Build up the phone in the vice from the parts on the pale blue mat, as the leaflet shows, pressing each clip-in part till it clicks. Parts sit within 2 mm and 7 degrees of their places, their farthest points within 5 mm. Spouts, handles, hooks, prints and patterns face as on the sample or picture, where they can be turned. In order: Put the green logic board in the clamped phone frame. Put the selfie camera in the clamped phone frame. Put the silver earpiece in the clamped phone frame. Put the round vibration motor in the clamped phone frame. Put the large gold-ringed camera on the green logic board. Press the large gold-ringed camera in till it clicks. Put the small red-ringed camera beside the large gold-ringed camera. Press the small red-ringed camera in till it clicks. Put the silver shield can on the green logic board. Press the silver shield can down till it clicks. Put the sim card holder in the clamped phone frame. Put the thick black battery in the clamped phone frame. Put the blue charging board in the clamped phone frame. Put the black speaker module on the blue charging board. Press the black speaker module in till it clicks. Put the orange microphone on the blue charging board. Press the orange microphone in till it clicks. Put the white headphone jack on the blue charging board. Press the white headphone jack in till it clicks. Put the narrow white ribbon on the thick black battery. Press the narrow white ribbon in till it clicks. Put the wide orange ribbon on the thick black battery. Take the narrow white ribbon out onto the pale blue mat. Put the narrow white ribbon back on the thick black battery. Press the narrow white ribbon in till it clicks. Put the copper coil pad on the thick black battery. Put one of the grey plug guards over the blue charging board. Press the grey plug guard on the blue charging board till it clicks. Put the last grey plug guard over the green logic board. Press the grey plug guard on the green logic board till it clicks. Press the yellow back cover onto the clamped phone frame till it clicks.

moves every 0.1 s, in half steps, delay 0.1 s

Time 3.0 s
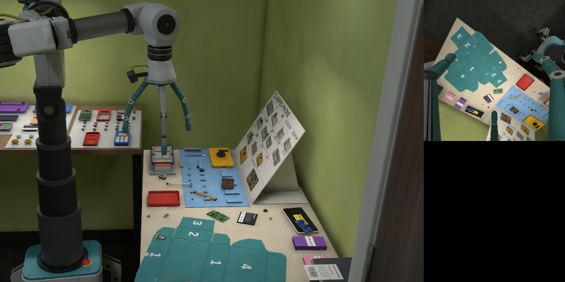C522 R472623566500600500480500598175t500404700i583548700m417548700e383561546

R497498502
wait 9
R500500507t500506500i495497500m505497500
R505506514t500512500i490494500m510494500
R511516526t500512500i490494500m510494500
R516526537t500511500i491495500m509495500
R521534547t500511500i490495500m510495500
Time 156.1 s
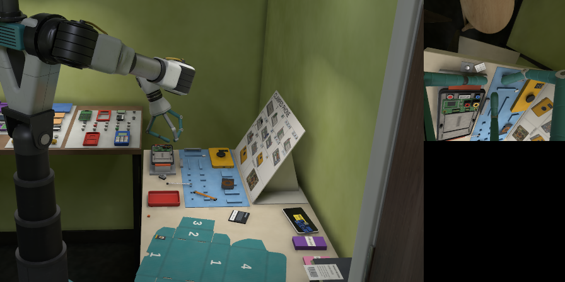C522 R476705734545589492588454487029t500479667i518510667m482511667e473612662

R500520502
hold
hold
hold
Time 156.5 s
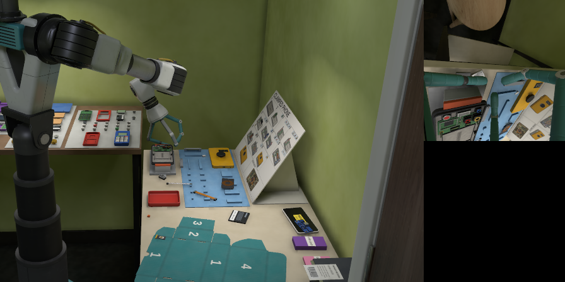C522 R476709734550586491585449485029t500479667i518510667m482511667e471613663

R498504500
R500508500500500498500
R500512500
R498510500
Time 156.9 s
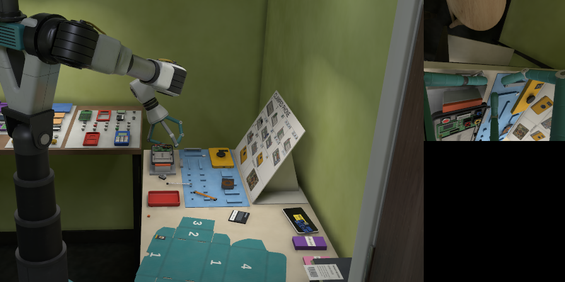C522 R477710734551586492584449485029t500479667i518510667m482511667e470614663

R498506500
R498502500
hold
hold
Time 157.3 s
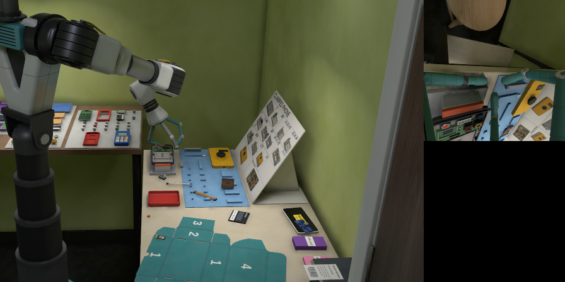C522 R477711734551586492584448485028t500479667i518510667m482511667e469614663

hold
hold
R498500500
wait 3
R503498496500506500500
R507498493500512500500
R513498492500516500500t500499501
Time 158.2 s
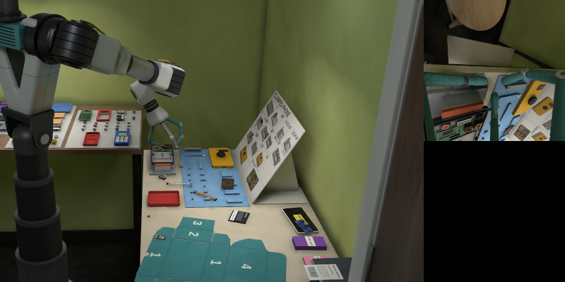C522 R477711734550586490584449482028t500480667i518510667m482511667e469614663

R513498492500518500500
R515498492500520500500
R513500492500520500500t500499501
R513500492500518500500
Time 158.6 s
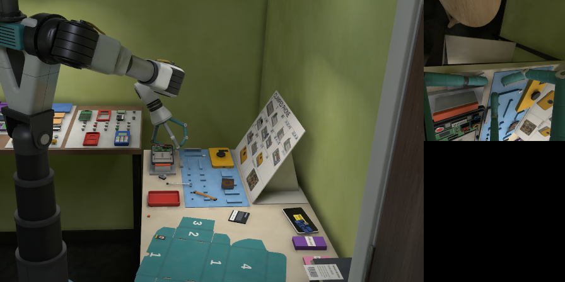C522 R480711732548586484582449473028t500480667i518510667m482511667e468614664

R513498494500516498500
R509498495
R505498497
hold
